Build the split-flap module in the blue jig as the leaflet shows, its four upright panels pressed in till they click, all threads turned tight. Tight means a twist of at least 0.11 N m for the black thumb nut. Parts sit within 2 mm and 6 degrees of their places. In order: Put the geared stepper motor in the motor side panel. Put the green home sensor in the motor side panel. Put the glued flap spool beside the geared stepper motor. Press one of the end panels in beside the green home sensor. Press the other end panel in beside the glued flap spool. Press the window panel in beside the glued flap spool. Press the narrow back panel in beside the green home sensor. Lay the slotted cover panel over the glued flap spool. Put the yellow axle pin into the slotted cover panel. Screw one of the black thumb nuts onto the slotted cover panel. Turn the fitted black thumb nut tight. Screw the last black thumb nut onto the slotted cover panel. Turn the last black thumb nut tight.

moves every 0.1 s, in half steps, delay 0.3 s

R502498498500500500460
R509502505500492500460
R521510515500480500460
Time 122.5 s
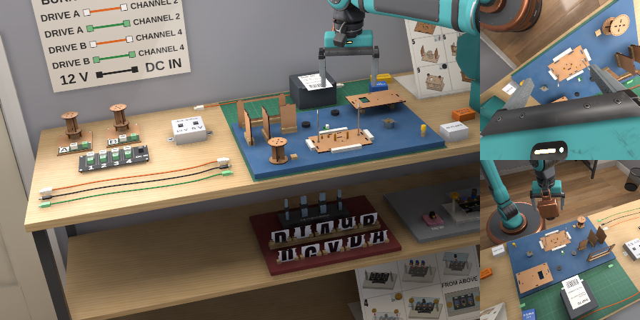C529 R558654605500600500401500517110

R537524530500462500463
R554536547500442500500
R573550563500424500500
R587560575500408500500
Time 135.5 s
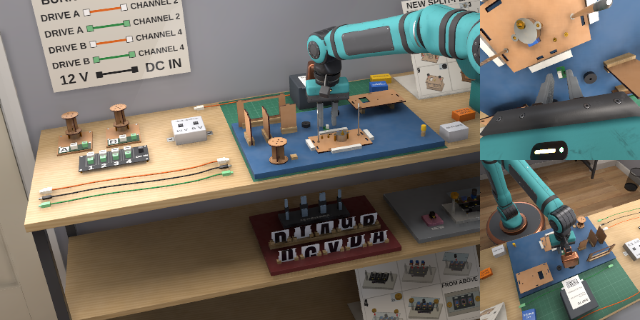C529 R550697640500600507400500499024

R502496498502500500475
hold
hold
R502498498500500500500
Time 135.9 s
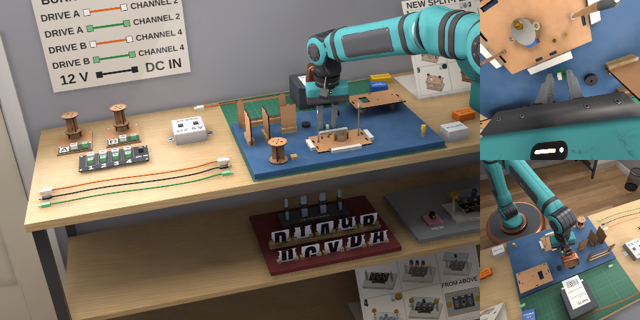C529 R550699640499600507400500499024

hold
hold
R502484498
R500472496500496500500
R500456492500482500500
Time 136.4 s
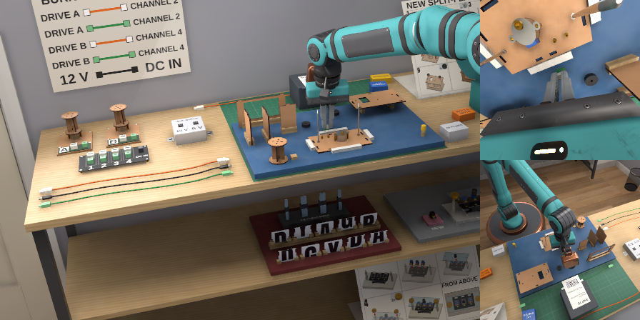C529 R550699640500600507400500499006

R498450488498464498500
R497452480498444498500
R495462475498426498500
R494472470498410500500
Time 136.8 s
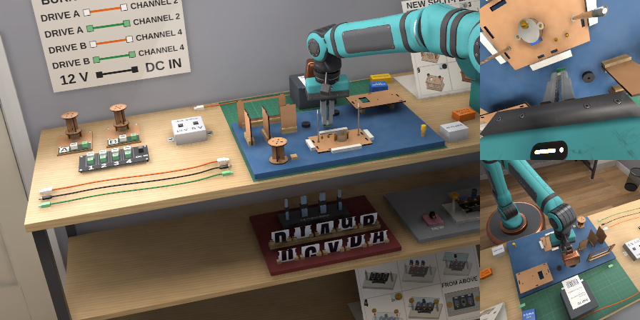C529 R550694640499600507400500493006

R493482468497400501500
R494488466497394501500
R494494465497392501500
R494498465499392501500
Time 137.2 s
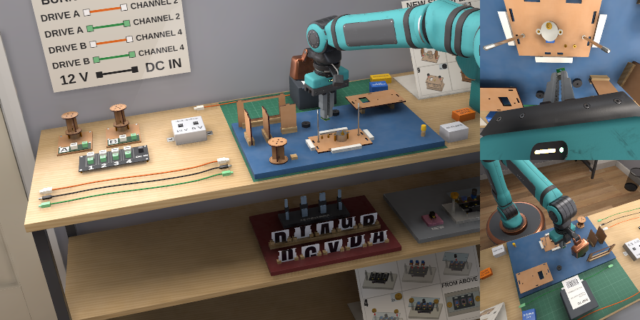C529 R549688636498600505412501452006

R494502464500394503500
R495504466500400504500
R495506470501410504500
R497514476501426504500
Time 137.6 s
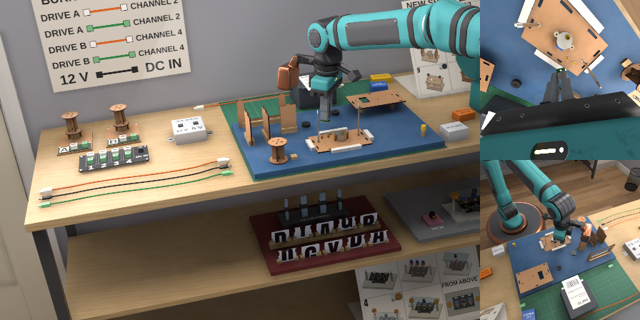C529 R547688631495600502457500410006

R497520482500442502500
R498524488500464502500
R501522494
R501516496
